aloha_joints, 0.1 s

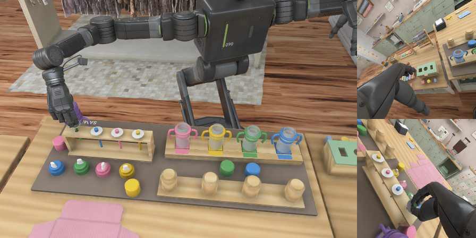R joints 103 110 -87 75 109 -71 -42, 276 -710 169, 1 0 -100, 100 6 1, 5, tips 16 35 124, 24 55 125, 7 56 125, -10 41 62, -21 39 56. L joints 117 64 -65 126 91 -103 62, 373 243 352, 0 0 -100, -100 0 0, 96, tips 15 12 123, 21 -106 124, 4 -106 125, -13 -107 122, -28 -104 102. Torso joints 233. Base. Camera 1028 -556 855, -67 20 -71, 30 95 -1
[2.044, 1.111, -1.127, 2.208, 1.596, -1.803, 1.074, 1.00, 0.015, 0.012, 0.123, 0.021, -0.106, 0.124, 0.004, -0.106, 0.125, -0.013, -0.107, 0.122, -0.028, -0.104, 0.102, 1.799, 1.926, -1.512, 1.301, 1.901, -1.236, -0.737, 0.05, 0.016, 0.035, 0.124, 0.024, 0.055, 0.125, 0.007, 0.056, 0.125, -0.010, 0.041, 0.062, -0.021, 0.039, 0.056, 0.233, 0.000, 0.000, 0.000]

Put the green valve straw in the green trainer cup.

[2.043, 1.111, -1.127, 2.208, 1.596, -1.803, 1.074, 1.00, 0.015, 0.012, 0.123, 0.021, -0.106, 0.124, 0.004, -0.106, 0.125, -0.013, -0.107, 0.122, -0.028, -0.104, 0.102, 1.776, 1.886, -1.334, 1.264, 1.845, -1.379, -0.686, 0.00, 0.017, 0.046, 0.120, 0.023, 0.050, 0.124, 0.006, 0.050, 0.123, -0.010, 0.041, 0.059, -0.021, 0.039, 0.054, 0.233, 0.000, 0.000, 0.000]
